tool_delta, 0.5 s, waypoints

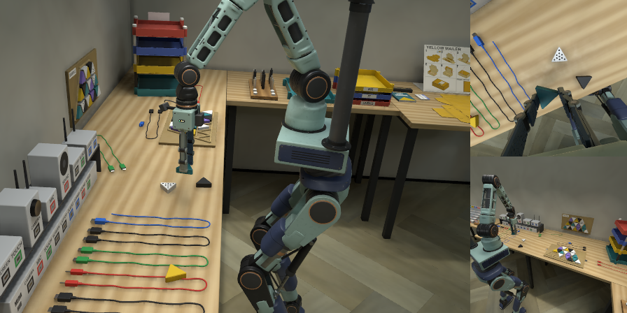R -110 642 1294, 2 100 -3, 20 3 98, 46. Base. Camera 788, 3 43 90, 100 -7 0

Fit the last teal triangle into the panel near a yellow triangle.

R525694498497500514495
